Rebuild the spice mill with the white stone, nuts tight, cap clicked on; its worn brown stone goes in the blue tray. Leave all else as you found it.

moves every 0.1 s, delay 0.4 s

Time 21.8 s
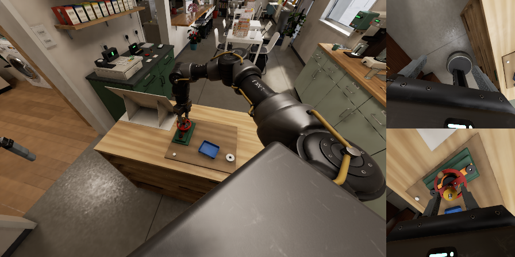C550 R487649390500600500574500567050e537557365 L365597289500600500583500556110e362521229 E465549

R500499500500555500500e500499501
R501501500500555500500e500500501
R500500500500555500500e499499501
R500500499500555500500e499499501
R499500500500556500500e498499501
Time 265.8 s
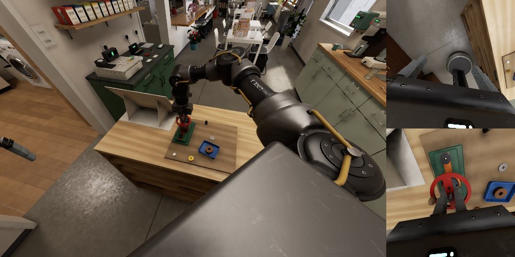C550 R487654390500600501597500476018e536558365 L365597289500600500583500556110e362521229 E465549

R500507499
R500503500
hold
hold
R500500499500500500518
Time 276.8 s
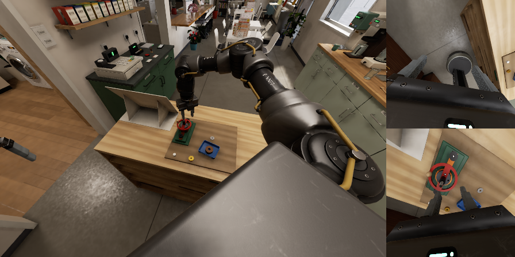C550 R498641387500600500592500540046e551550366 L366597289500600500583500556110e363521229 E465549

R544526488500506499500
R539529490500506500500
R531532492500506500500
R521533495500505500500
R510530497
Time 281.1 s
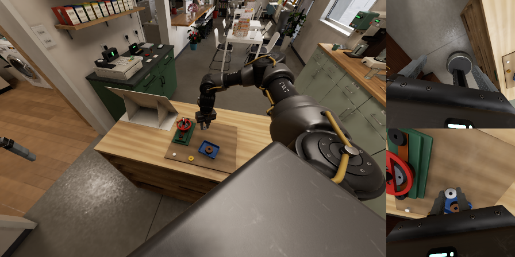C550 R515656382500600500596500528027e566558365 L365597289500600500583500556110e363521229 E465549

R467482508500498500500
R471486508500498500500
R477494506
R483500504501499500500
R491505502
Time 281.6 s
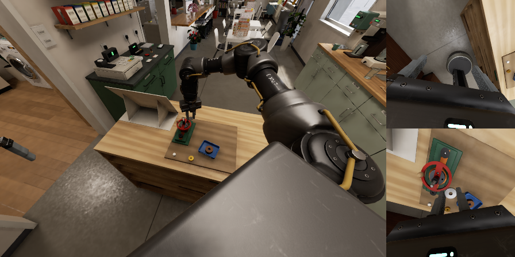C550 R494642388500600500594500533027e547551366 L365597289500600500583500556110e363521229 E465549

R497506501
R500504500
hold
R501500500
hold
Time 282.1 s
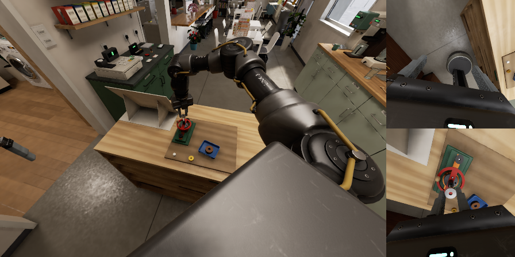C550 R487642390500600500594500535027e538551365 L365597289500600500583500556110e363521229 E465549

R500500500
hold
R500501501
R500502501
R500504500
R500505500
R500506500
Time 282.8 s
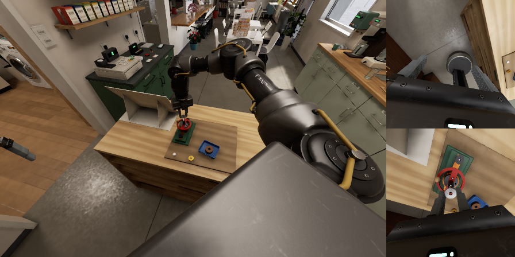C550 R487642390500600500594500535027e538551365 L365597289500600500583500556110e363521229 E465549

R500512500
R500519500
R500517501
R500512500
hold
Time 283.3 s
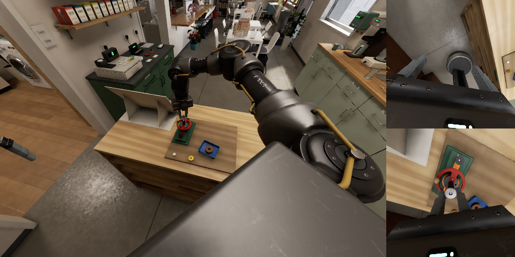C550 R486645390500600500594500535027e537554365 L365597289500600500583500556110e362521229 E465549

R500503500
hold
hold
R500500500500500500523
hold
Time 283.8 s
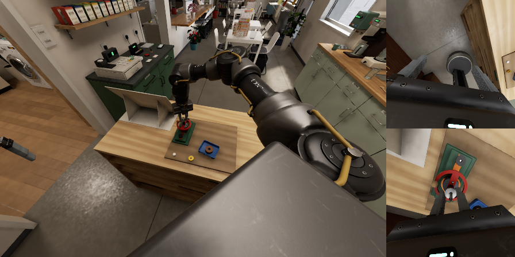C550 R487651390500600500594500535027e536557365 L365597289500600500583500556110e362521229 E465549

hold
hold
R500499500
R500495500
R500488499500499500500
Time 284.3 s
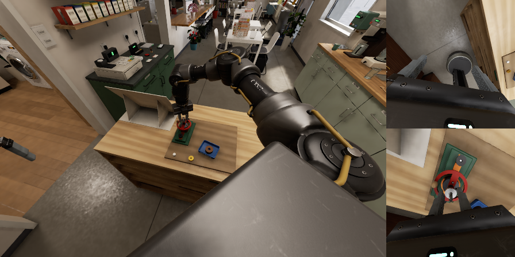C550 R487651390500600500594500535045e536557365 L365597289500600500583500556110e362521229 E465549

R501478494500494500500
R503470487500488500500
R506471475500485500500
R509478463500483500500e519476500
R511489456499482500500e517477499
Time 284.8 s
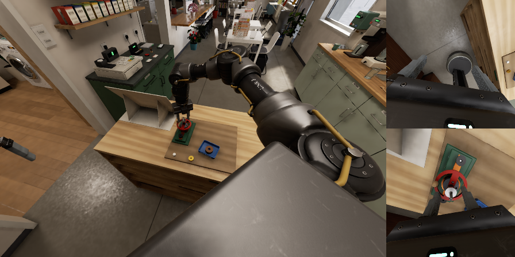C550 R487648390500600500593500536050e538554365 L365597289500600500583500556110e363521229 E465549

R512499452499481500500e513487499
R512509451499482499500e508499500
R511515454499482499500
R510523457499482500500
R509528459499482500500
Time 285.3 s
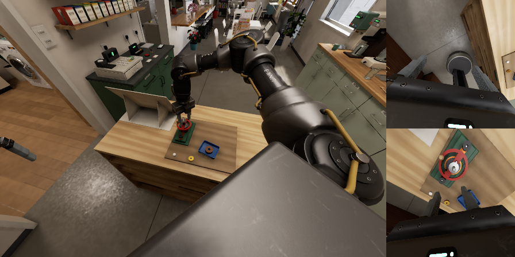C550 R490637373500600501578500562050e547544365 L365597289500600500583500556110e362521229 E465549

R508532464499482500500e494527502
R507534470500483500500
R506535478500485500500
R504533484500486500500
R502530490500488500500
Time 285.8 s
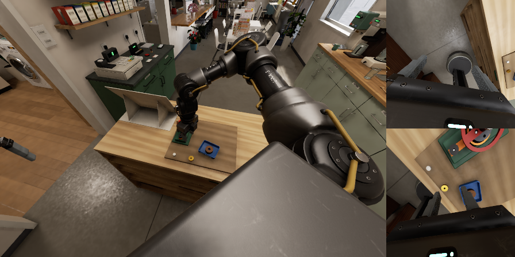C550 R496648349500600500553500585050e546552366 L365597289500600500583500556110e362521229 E465549

R501526494500491500500
R501521497500493500500
R501516498499494501500
R500510500
R500505500500499500500
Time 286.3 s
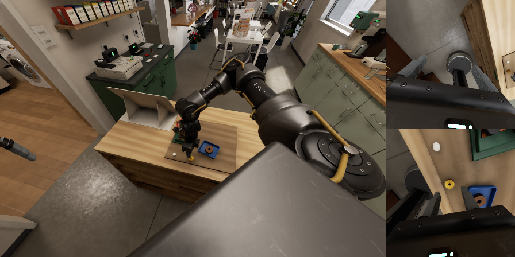C550 R498666340501600501530499596050e542565365 L365597289500600500583500556110e362521229 E465549

hold
hold
hold
R500507500
R501515500500499500500
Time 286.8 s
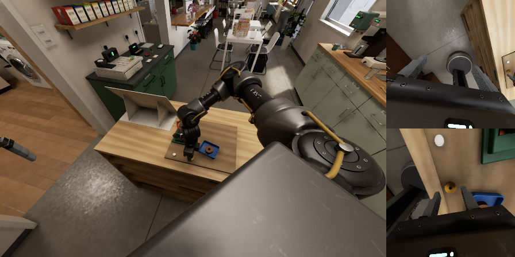C550 R498672339500600500523500597050e542569365 L365597289500600500583500556110e362521229 E465549

R501518500
R500516500
R500512499
R500508500
R501504500500499500500
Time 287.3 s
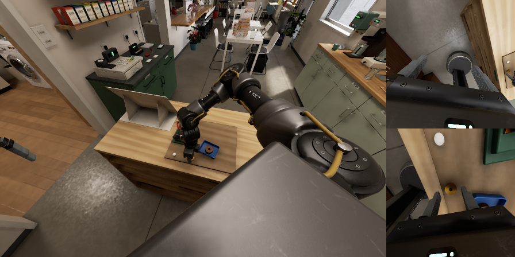C550 R498676339500600500522500598050e542573365 L365597289500600500583500556110e362521229 E465549

hold
R500500500
hold
R500500500500500500460
R500500500500500500460
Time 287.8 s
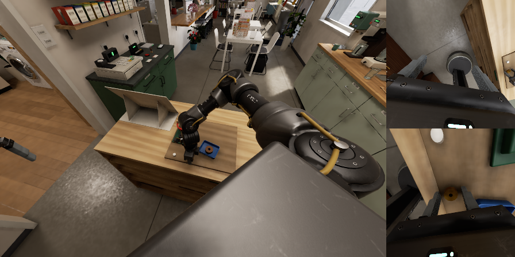C550 R498681339501600500521500598050e542576364 L365597289500600500583500556110e362521229 E465549

R500500500500500500460
R500499500500500501460
R500499500500500501469
hold
hold
R500495500e496494500
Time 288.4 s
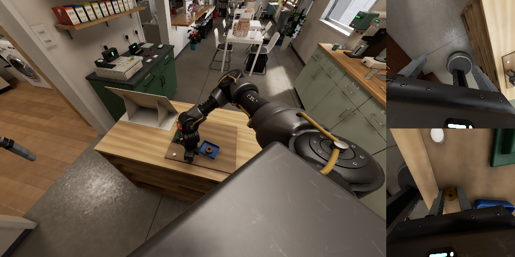C550 R498681339500600500521500598031e542576364 L365597289500600500583500556110e362521229 E465549

R500488501
R498476508500496500500
R496465517500493499500
R494460527500491499500
R492460535500490500500
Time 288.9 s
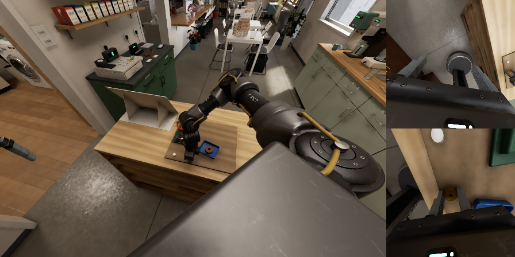C550 R498679340500600500521500598031e542574364 L365597289500600500583500556110e362521229 E465549

R491463540500489500500
R490465543500489500500
R490468544500489500500
R490469544500489500500e495477498
R490473542501490500500e490477497
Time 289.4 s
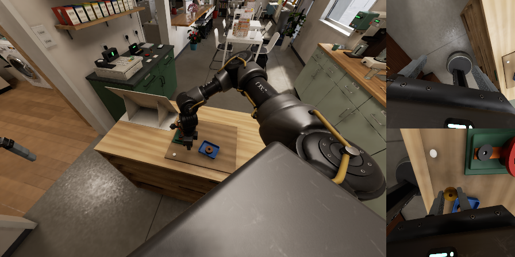C550 R495659355500600500504500600031e545558366 L365597289500600500583500556110e362521229 E465549

R490477540501491500500e488483497
R491482536501492500500
R493486531500493500500
R495494525500495500500
R496500519501496500500
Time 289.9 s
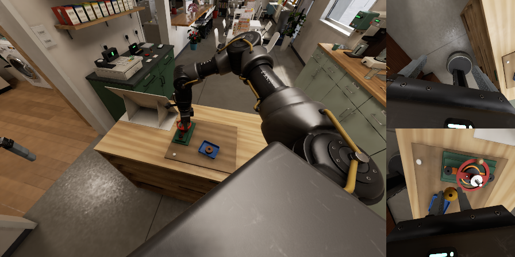C550 R489644378500600500485500599031e542546365 L365597289500600500583500556110e362521229 E465549

R498505510
R499506503
R500504500500500500500
hold
hold
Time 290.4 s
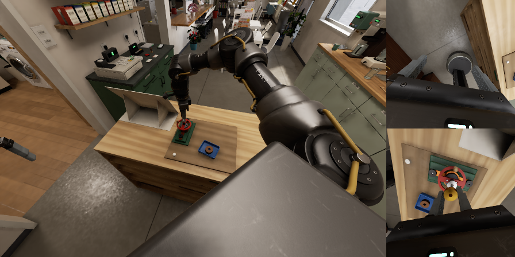C550 R487641390500600500476500597031e537545364 L365597289500600500583500556110e363521229 E465549

hold
R500500499
R500501500
R500502500
R500503500
R500504500
R500506500
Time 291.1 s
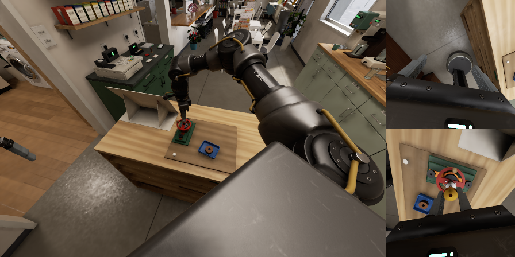C550 R487643390500600500476500597031e536546364 L365597289500600500583500556110e362521229 E465549

R500509500
R500511500
R500510500
R500508500
R500504500
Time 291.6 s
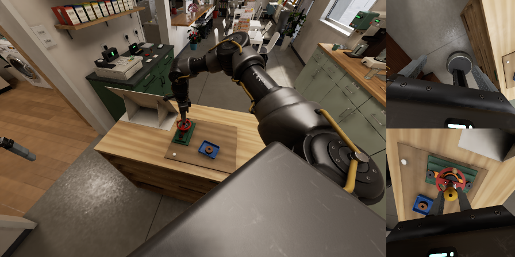C550 R487646390500600500476500597031e536548364 L365597289500600500583500556110e362521229 E465549

hold
hold
hold
R500502500500523500500
R500502500500546500500
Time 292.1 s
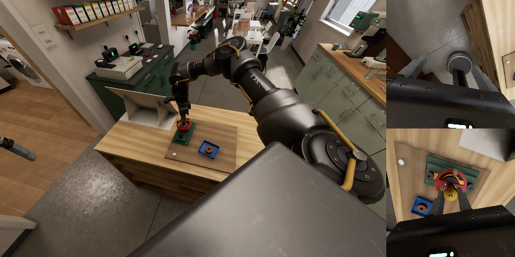C550 R487649390500600500476500597031e535551365 L365597289500600500583500556110e362521229 E465549

R500501500501556500500
R500501500500556500500
R500501500500556500500
R500501500500557500500e502508500 Le500500500
R500501500500556500500e501502501
R500501500500556500500
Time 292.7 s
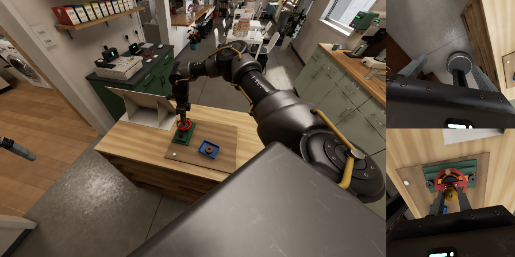C550 R487649390500600500538500593031e537555365 L365597289500600500583500556110e362521229 E465549

R500501500500557500500e499501500 Le500500500
R499501500500556500500e498496500
R499501500500556500500
R499501500500556500500e500502500
R499501500500556500500e499500500 Le500501500
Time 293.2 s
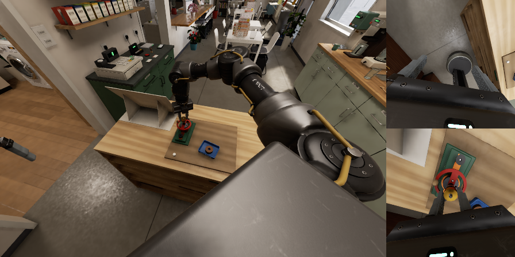C550 R487649390500600500599500515031e538557365 L365597289500600500583500556110e362521229 E465549

R499501500500556500500e499498499
R499501500500556500500
R499501500500556500500e499500500
R499500500500556500500e499499500
R499500500500555500500e499499499
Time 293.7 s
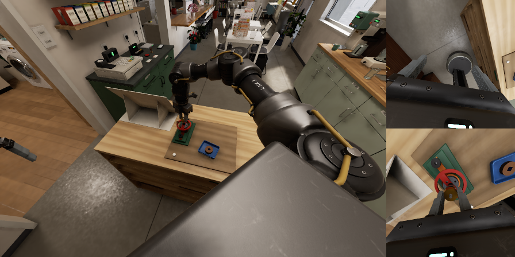C550 R487649390500600500563500422031e537557365 L365597289500600500583500556110e362522229 E465549

R499500500500555500500e500502500
R499500500500556500500e499499500
R499500500500556501500e499498500 Le500499500
R499500500500556500500e499500500
R499500501500555500500
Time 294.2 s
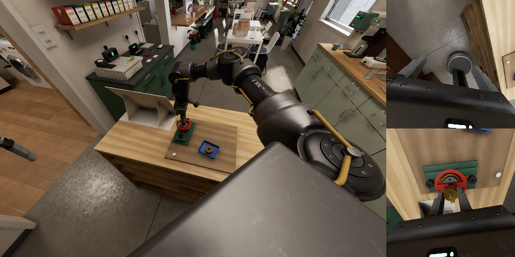C550 R487649390500600500465500406031e537557365 L365597289500600500583500556110e362521229 E465549

R499500501500552501500
R499500501500533501500
R499500501500513500500
hold
hold
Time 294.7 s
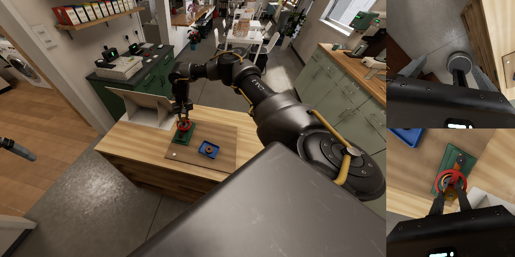C550 R487649390500600500402500481031e538560365 L365597289500600500583500556110e362521229 E465549

R499500501500499500519
hold
hold
hold
R501500499500496500500
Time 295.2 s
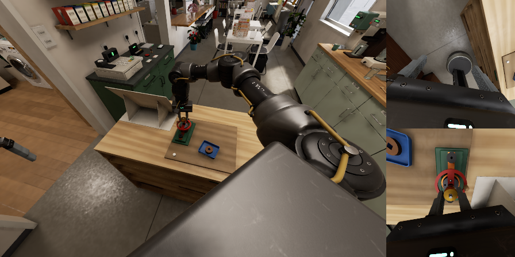C550 R487649390500600500400500501031e538560365 L365597289500600500583500556110e362521229 E465549

R501500499500477500500e499493500
R501500500500457500500
R500499500500446500500
R500499500500445500500
R500500500500444500500e496486499
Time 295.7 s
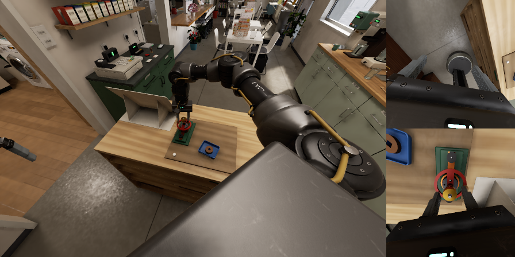C550 R487649390500600500401500487050e537559365 L365597289500600500583500556110e362521229 E465549

R500500500500445501500
R500499499500445500500
R500499499500444500500
R500500500500445500500
R500500500500445500500e500497500
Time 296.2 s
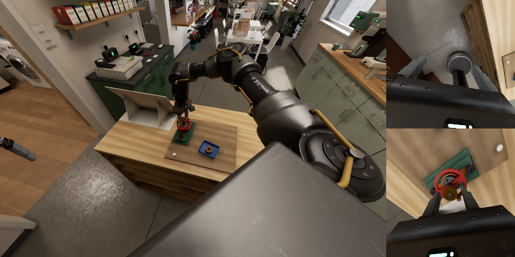C550 R487649390500600500468500405050e536553365 L365597289500600500583500556110e363521229 E465549

R500500500500445500500
R501500501500445500500e500501500
R500500500500444500500
R500500500500445500500e500500500
R500499500500445500500e500501500
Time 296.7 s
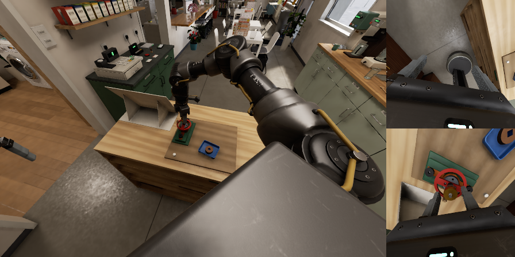C550 R487649390500600500565500424050e534550364 L365597289500600500583500556110e362521229 E465549

R501500500500444500500e503503501
R500500500500445501500
R500500500500445500500e500499500
R500500500500444500500e500501500
R500500500500444500500e503502501
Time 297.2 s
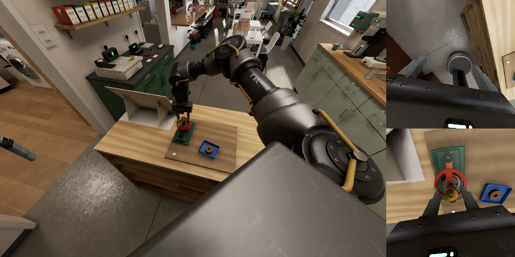C550 R487649390500600500599500516050e535550364 L365597289500600500583500556110e363521229 E465549

R500499500500444500500
R500500500500444500500e500499500
R500500500500445500500e500500500
R501500500500445500500e503502501
R500499500500444500500e500500500
